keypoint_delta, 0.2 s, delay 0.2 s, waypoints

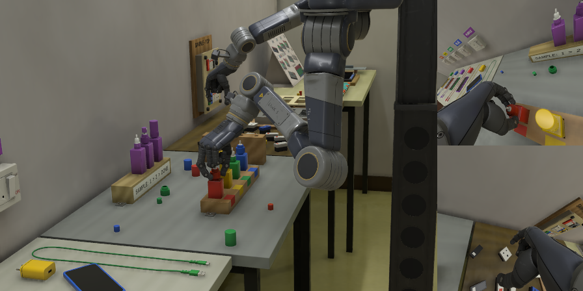R -19 406 2116, -1 100 0, -69 0 72, 47, tips 15 4 124, 15 89 125, 6 43 74, -10 40 66, -22 39 60. L -27 479 1519, -1 100 2, 92 0 40, 23, tips 15 -28 124, 24 -66 126, 6 -65 126, -10 -40 66, -22 -39 60. Base. Camera 576, -1 26 97, 100 4 0

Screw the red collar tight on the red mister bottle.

R499500500499500504505500497t500501500i500500500m500500499r500500500l500500500 L500499500482501491515500509t502485496i499508498m500508497r500500498l501499498 B500500500
